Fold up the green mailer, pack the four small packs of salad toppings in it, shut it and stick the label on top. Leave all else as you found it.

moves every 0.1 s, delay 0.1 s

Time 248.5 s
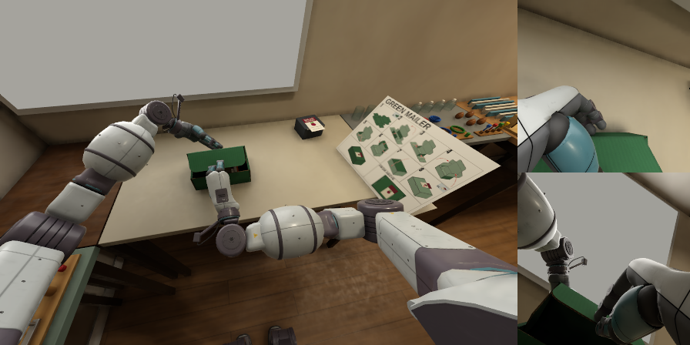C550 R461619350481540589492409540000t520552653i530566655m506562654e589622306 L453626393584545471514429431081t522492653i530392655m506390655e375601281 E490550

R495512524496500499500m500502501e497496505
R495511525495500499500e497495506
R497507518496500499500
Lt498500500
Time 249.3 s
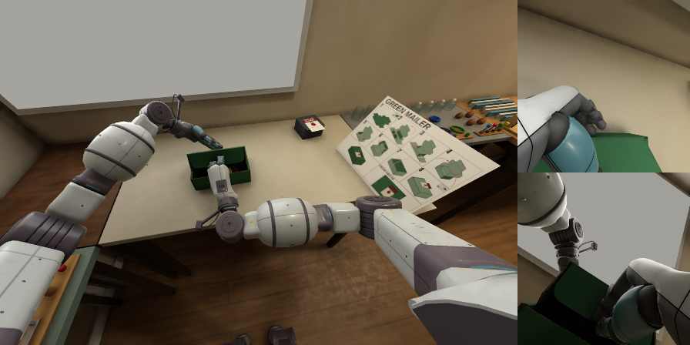C550 R458626361482547587490412546000t520552653i530566654m506564655e587621308 L453627393584545471514429431081t521493653i530392655m506392654e375601281 E490550

R500500501
L500500498503500501500
L500501497507499502500
L500502496509499502500
R500500500 L501503495509500502500
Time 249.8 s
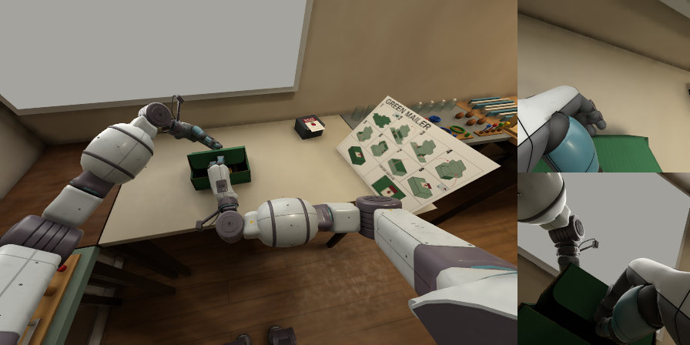C550 R458626361482547586490412546000t520552653i530565654m506564655e587621308 L453627393584549475516434426079t523493653i530392655m506394654e373601279 E490550

R500501499 L502504495509500502500t497499500
R501502498t500502499i500501500 L502504495509500502500m500500501
R501504496 L502504494509500502500m500499501
R501505494 L502504494510500502500t496499500
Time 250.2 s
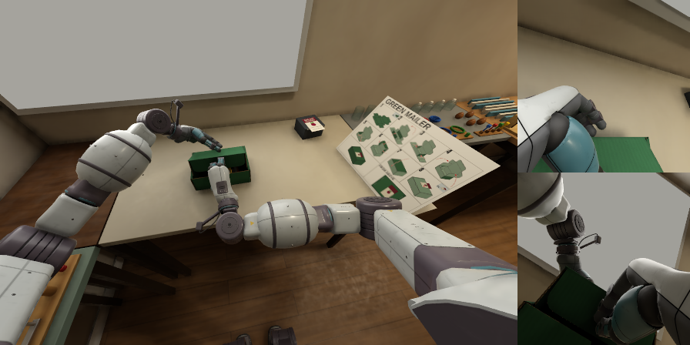C550 R459627360482547586490412546000t519551653i530565654m506563654e587621307 L453628392582553481517444419079t524492653i530392655m506394654e371604274 E490550

R502505491m500500499 L503505494512500503500t495500500m500499500
R502505488t500503499i500500501 L503507493513500503500m500498500
R504504481e503504495 L502507493514500503500t494501500e491507480
R505501474m500499500e504504494 L502507494515500503500
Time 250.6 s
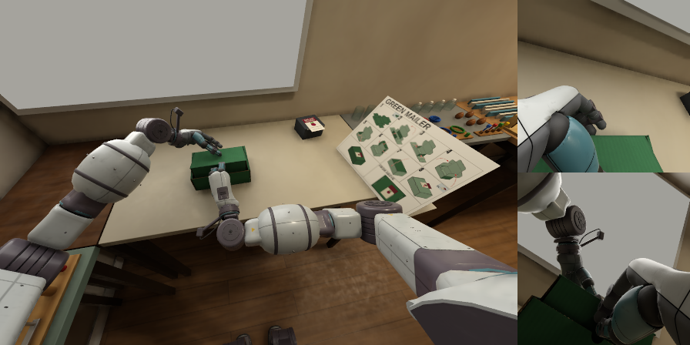C550 R459629355482547586490412546000t519551653i530565654m506564654e588623305 L453629390580559490519459411078t523491654i530392655m506393655e368606268 E490550

R506495472e504505492 L502505494514500503500t495501499
R505491473m500499500e503505492 L501505494513500503500
R505487476e502504495 L501505496511500502500t497501499
R504484478e501503497 L500506497510500502500
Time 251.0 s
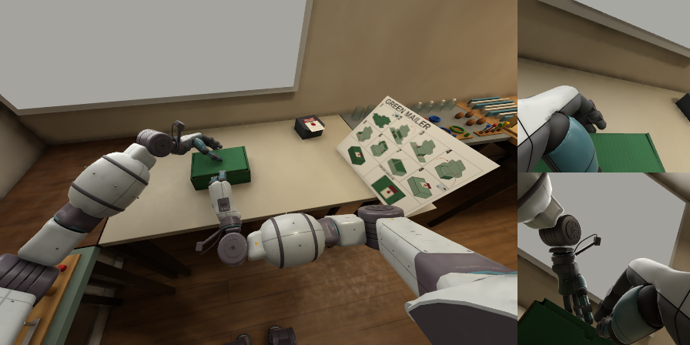C550 R462627344481547586490412546000t519552653i530566655m506564654e590625302 L454631388578563502520477405079t520491653i530392655m506392655e365609260 E490550

R503488486i500499499 L500506498509500502500t498502500
L500504499508500502500
L500504499t498501500
hold
